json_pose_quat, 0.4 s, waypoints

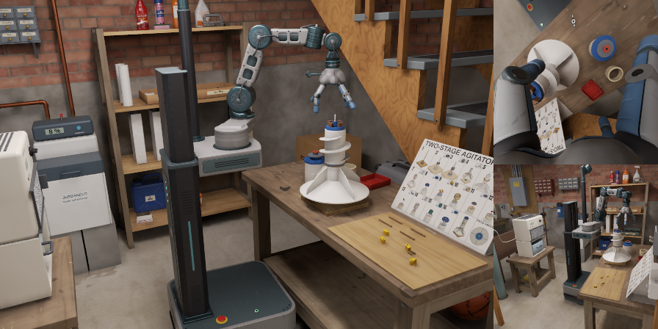R 487 -50 375, 0 0 -100, 98 21 0, 144, tips 0 -81 158, 124 0 138, 0 82 158, -124 0 138. Base. Camera -402 -1599 712, 29 90 -31, 95 -32 -5
{"arm": {"position": [0.487, -0.050, 0.375], "rotation": [0.001, 0.630, 0.776, 0.001], "gripper": 0.144, "thumb": [0.000, -0.081, 0.158], "index": [0.124, 0.000, 0.138], "middle": [0.000, 0.082, 0.158], "ring": [-0.124, 0.000, 0.138]}, "base": [0.000, 0.000, 0.000]}

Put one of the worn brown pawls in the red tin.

{"arm": {"position": [0.463, -0.143, 0.408], "rotation": [0.001, 0.591, 0.807, -0.001], "gripper": 0.112, "thumb": [0.000, -0.063, 0.158], "index": [0.123, 0.000, 0.139], "middle": [0.000, 0.066, 0.158]}}
